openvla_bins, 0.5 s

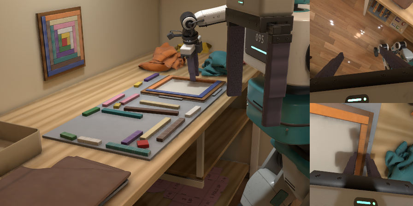R 174 -120 1749, 15 82 56, 43 -56 71, 30. L 149 -2 619, 2 94 33, -19 -32 93, 128. Base. Camera 507, -2 -94 -33

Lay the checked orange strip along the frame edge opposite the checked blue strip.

124 120 117 128 128 128 59 128 128 128 128 128 128 255 128 128 128
